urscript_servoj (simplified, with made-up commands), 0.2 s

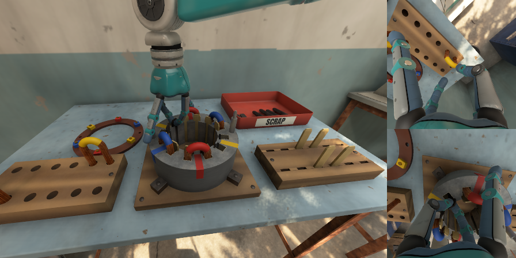R joints 84 9 -80 66 -96 81 12, 458 47 942, 1 -1 -100, -49 -87 0, 0, tips 0 -5 122, 84 0 118, 0 5 123, -90 0 114. L joints 65 95 -75 139 -91 73 -115, 292 353 1003, -1 0 -100, -100 -10 1, 26, tips 0 20 123, 94 0 111, 0 -20 123, -94 0 110. Torso joints 517. Base. Head 0 36. Camera 164 0 1127, 81 0 -58, 0 -100 0
right: servoj([1.4703, 0.1551, -1.3938, 1.1504, -1.6715, 1.4197, 0.2175])
right: rq_move(255)
right: set_thumb([0.000, -0.005, 0.122])
right: set_index([0.084, 0.000, 0.118])
right: set_middle([0.000, 0.005, 0.123])
right: set_ring([-0.090, 0.000, 0.114])
left: servoj([1.1406, 1.6627, -1.3093, 2.4271, -1.5942, 1.2699, -2.0138])
left: rq_move(202)
left: set_thumb([0.000, 0.020, 0.123])
left: set_index([0.094, 0.000, 0.111])
left: set_middle([0.000, -0.020, 0.123])
left: set_ring([-0.094, 0.000, 0.110])
set_torso([0.517])
set_base([0.000, 0.000, 0.0000])
set_head([-0.0007, 0.6206])

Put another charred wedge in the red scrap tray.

right: servoj([1.4982, 0.1738, -1.3744, 1.1779, -1.6523, 1.4455, 0.2290])
right: set_thumb([0.000, 0.027, 0.088])
right: set_index([0.086, 0.000, 0.117])
right: set_middle([0.000, -0.037, 0.068])
right: set_ring([-0.086, 0.000, 0.117])
left: servoj([1.1403, 1.6642, -1.3094, 2.4297, -1.5954, 1.2691, -2.0124])
left: set_index([0.097, 0.000, 0.108])
left: set_ring([-0.097, 0.000, 0.107])
set_base([0.000, 0.000, -0.0004])
